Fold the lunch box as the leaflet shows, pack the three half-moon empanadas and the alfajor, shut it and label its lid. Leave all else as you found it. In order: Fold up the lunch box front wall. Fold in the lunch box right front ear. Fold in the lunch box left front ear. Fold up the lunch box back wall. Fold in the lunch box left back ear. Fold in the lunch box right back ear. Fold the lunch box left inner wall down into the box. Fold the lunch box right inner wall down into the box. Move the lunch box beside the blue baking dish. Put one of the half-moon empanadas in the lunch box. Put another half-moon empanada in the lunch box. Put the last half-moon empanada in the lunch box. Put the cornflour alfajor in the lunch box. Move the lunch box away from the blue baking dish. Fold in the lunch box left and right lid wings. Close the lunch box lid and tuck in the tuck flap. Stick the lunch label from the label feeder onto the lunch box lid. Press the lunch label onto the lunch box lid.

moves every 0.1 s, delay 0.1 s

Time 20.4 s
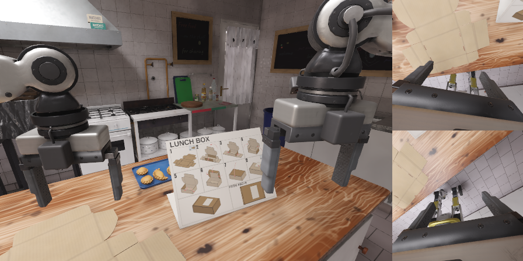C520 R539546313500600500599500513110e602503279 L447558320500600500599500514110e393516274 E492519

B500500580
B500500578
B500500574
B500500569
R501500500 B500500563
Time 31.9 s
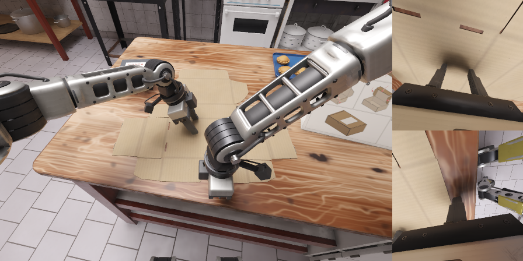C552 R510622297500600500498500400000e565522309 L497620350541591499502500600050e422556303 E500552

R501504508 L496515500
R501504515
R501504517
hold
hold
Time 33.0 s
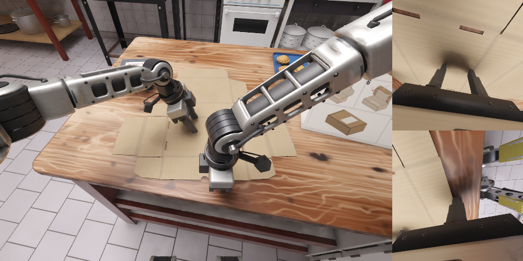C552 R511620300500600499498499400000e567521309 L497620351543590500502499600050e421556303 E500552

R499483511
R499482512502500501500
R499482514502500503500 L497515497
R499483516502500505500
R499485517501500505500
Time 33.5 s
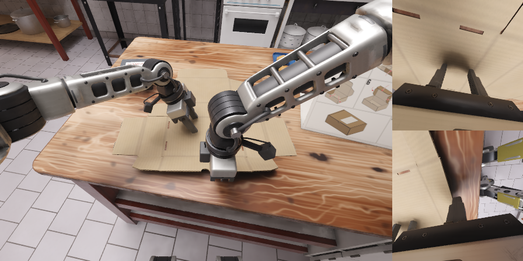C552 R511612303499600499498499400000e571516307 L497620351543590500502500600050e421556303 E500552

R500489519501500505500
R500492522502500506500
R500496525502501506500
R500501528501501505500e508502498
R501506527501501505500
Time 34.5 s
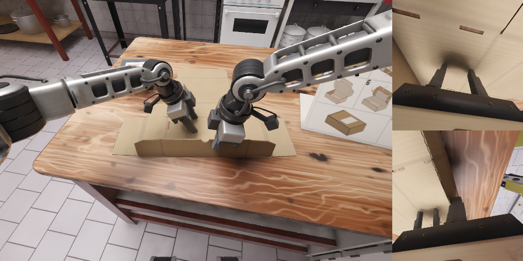C552 R511608321480598500498500400000e582520304 L497620351543590500502499600050e421557303 E500552

R501512515
R501515513
R500516511500500500500
R500517508
R501517506
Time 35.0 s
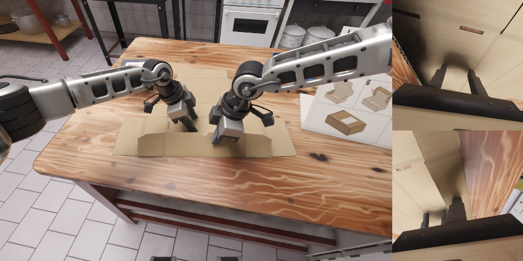C552 R511613328476597501498500400000e582525305 L497620351543590500502499600050e421557304 E500552

R501518505
hold
R501516503
hold
hold
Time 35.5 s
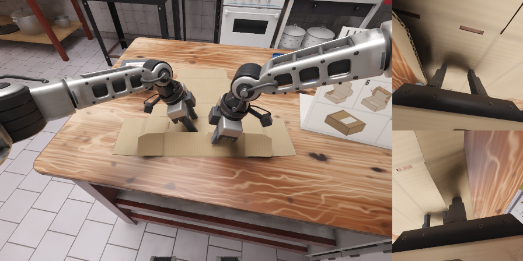C552 R511614330476597501498501400000e582526305 L497620351543590500502499600050e421557304 E500552

hold
hold
hold
hold
hold
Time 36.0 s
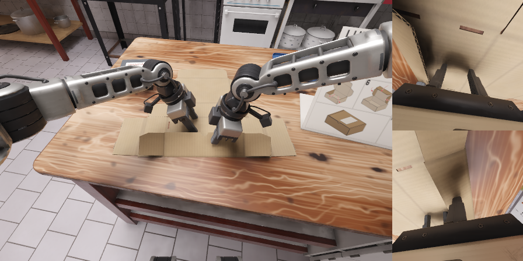C552 R511615330476597502498501400000e582526305 L497620351543590500502499600050e421557304 E500552

hold
hold
hold
hold
R512497490499500501500
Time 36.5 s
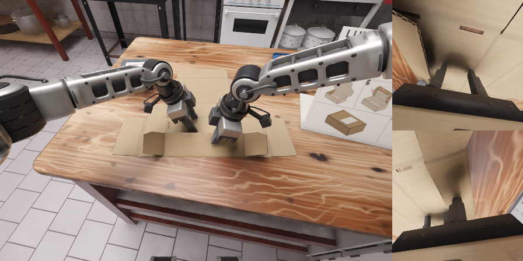C552 R511616330476597502498501400000e582527305 L497620351543590500502499600050e421557304 E500552

R524486480498499502526
R532485474499499503500
R533490472499499503500e539489474
R533495471499500503500e542499469
R533497470499500503526e543509464
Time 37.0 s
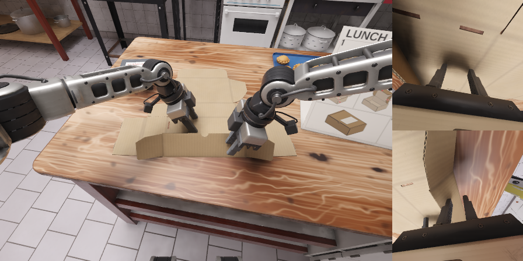C552 R522610320472596501499501400026e596522296 L497620351543590500502500600050e421556303 E500552

R534499469e541513460
R534501470e538513457
R533503470e533515455
R532503475e528512455
R523502500
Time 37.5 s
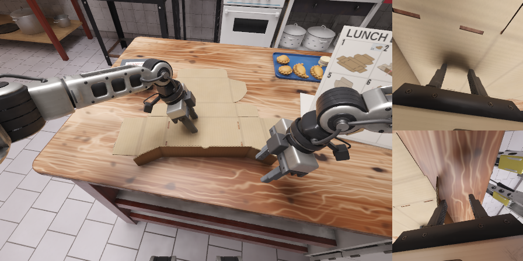C552 R541609303469595501499500400052e617529274 L497620351543590500502500600050e421556303 E500552

R512501527500500500500
R504501536
R502501530
R498501525
R493501525
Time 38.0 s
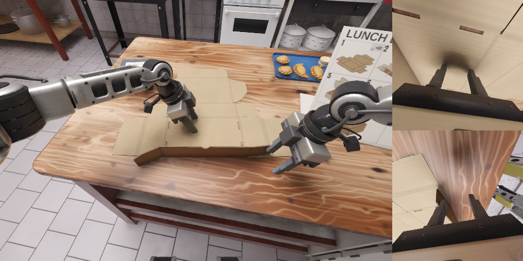C552 R548610312469595500499500400052e618530272 L497620351543590500502500600050e421556303 E500552

R488501522
R485501519
R483501517
R481501516
R480500513
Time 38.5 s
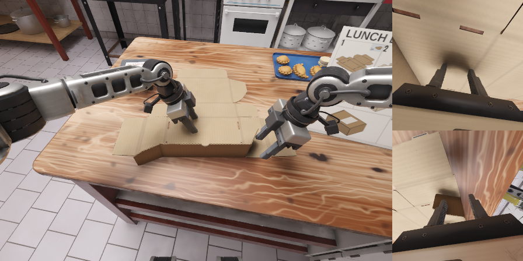C552 R541610322469595500499500400052e611530283 L497620351543590500502500600050e421556303 E500552

R479500509e485498516
R480501504e486496514
R481500502500500500488
R482501499
R484501497500500501482
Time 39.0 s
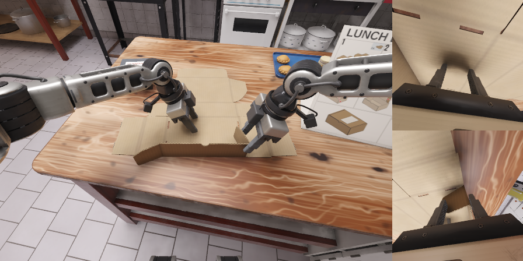C552 R531609326470595500499500400042e604529291 L497619351543590500502500600050e421556303 E500552

R487501494
R489501495500500501483 L498512496499501502503
R494502494 L493495492499500503500
R497501496 L487475488499500505500
L485456488501499504500
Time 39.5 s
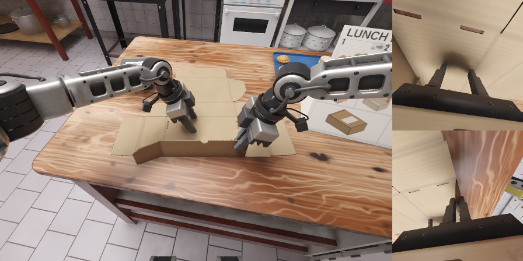C552 R525609322469595500499500400009e601528292 L495619349540592498502501600052e420555303 E500552

R501501498 L484453486501499504500
R501501499 L480462478500500503500
L476472469499500503500
L474485461e465485482
L473494458500500502500e465491478
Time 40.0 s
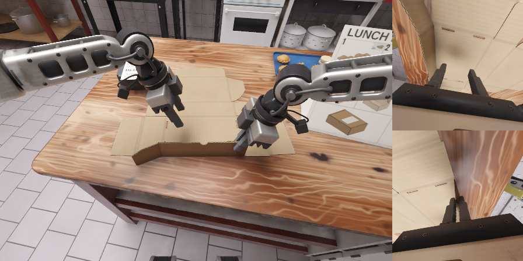C552 R525609321469595500499500400008e602528292 L485599338535594500501500600052e406544299 E500552

L473499456e466495475
L472501455499500501500e467497472
L472502456499500501500
L473502456499500502500
L473503456
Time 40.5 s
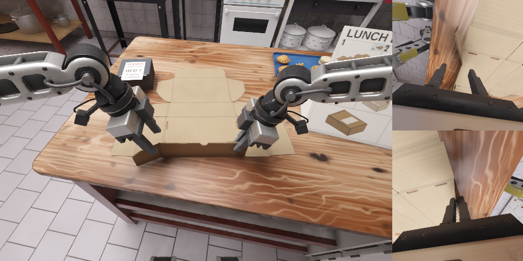C552 R525610321469595500499500400008e602529292 L471598315533594500500500600052e387541285 E500552

L475508459
L484524473
L493538489
L498529497
L500511499
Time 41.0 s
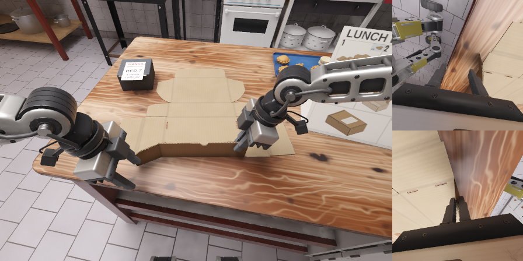C552 R525610321469595500499500400008e602529292 L461607299532595500500500600052e378544272 E500552

hold
hold
L496500518
L492500535500499501500
L493500536
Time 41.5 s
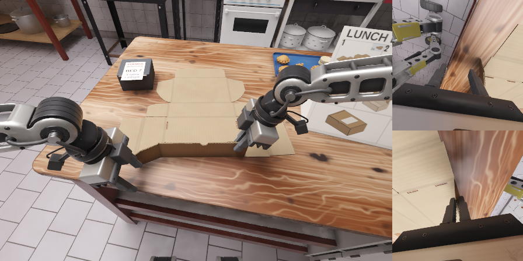C552 R525610321469595500499500400008e602529292 L460610301531595500501500600052e378545272 E500552

L497500528
L502500524e508498513
L507500523
L512500520
L515500517
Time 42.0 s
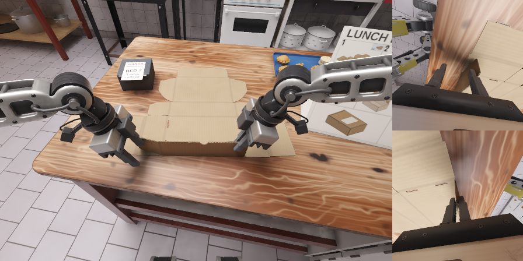C552 R525610321469595500499500400008e602529292 L460610317531595500500500600052e383544279 E500552

L517500516
L519500515
L520500512
L521500508
L520500503
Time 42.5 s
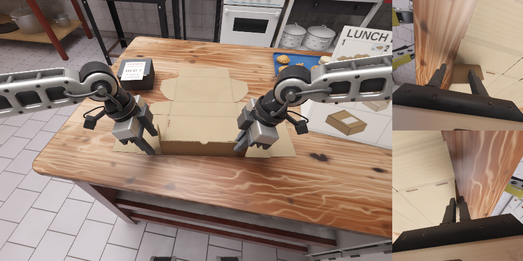C552 R525610321469595500499500400009e602529292 L469610325530595499500501600052e391546288 E500552

L519500499501500500487
L517500497
L516500495500500499484
L512500493
R499500500500499500527 L508500492500500500485
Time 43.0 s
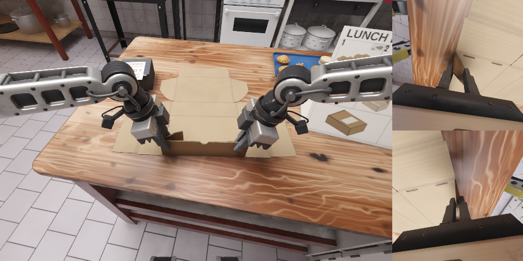C552 R526610321469595500499500400009e602529292 L479610325531595500499500600024e398548293 E500552

R500500502 L503500492
R501499504 L501500494
R501499506500499500500
R502495506
R504478505500499498500
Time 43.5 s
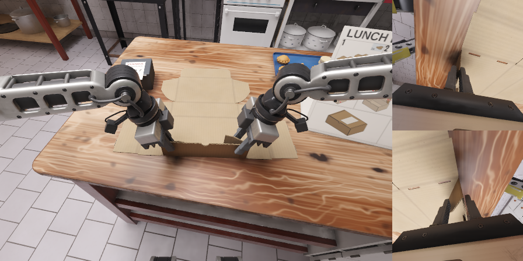C552 R526610323470595500500500400036e601529292 L481610322531595500499500600008e398548294 E500552

R506462508500500495500
R502470523500500496500
R496488541
R493500550 L500501500
R492503551 L500500500500500500528
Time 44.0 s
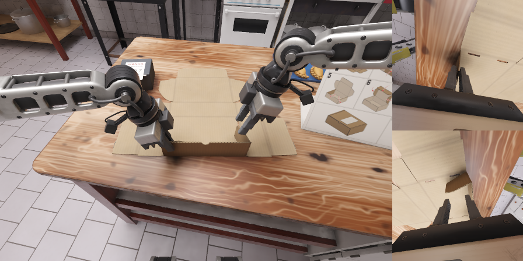C552 R527598333474597500501500400036e598524295 L481610322531595500499500600008e398548294 E500552

R492508550e467508520 L498499501
R493515548501500500494e464513520 L497498503e498495500
R493522546 L497498504e499495500
R494530541 L496495505
R495539532 L493478505500500503497
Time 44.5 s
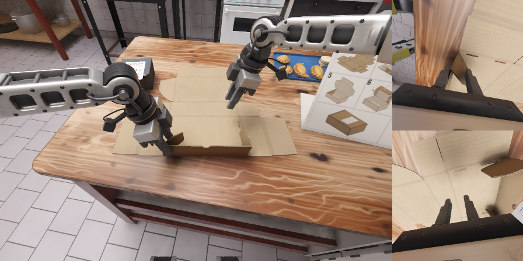C552 R523604359474596499501499400030e580531305 L480609322531595500499500600036e398547293 E500552

R497542522 L487461509500500506509
R500533511 L478469521500500508500
R501521504 L468489535499500509500
R502515501 L464501543499500509500
R503513501 L464504545500500509465
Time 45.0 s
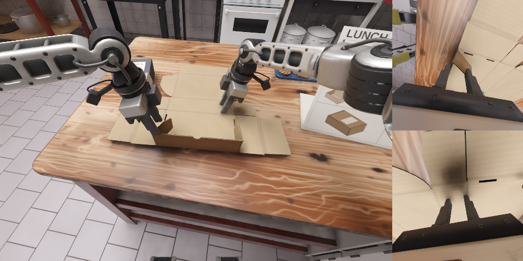C552 R521620369474596500501500400030e566544308 L470598332520598500499500600035e397540295 E500552

R503514500500500499500 L468511546500500509500
L473520547500500508500
L477527547500500508500
L481530546500500507500
L486538537501500505500
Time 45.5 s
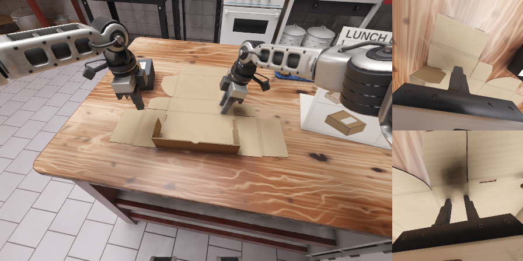C552 R521621370473596500501500400030e565545309 L454605356506600499499501600000e406541301 E500552

L490544525501500504500
L495531513
L499513505
hold
hold
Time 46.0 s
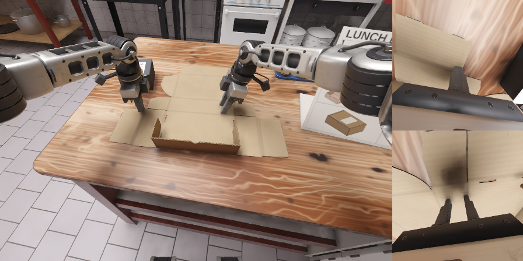C552 R521621370473596500501500400030e565545309 L449619367500600500499500600000e418548305 E500552

hold
hold
L501502503
L502503504
hold
hold
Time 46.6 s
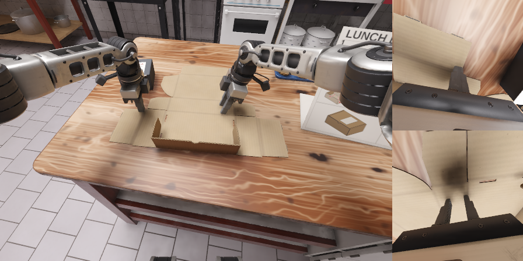C552 R521621370473596500501500400030e565545309 L449620368500600500499500600000e419548305 E500552

L500500514500505500500
L500498527500510500500
L501498528501510500500
L501502520503505500500
L499506513504501500500
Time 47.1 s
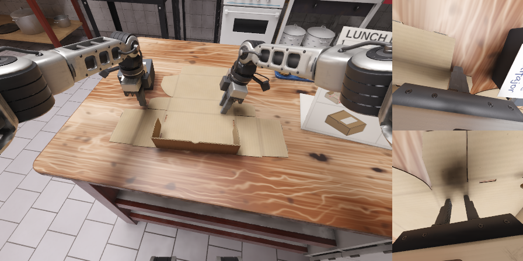C552 R521621370473596500501500400030e565545309 L449619375500600501509499600000e430548308 E500552

L500508507
L501508503
L502508501501500500500
L503507501
L509506500
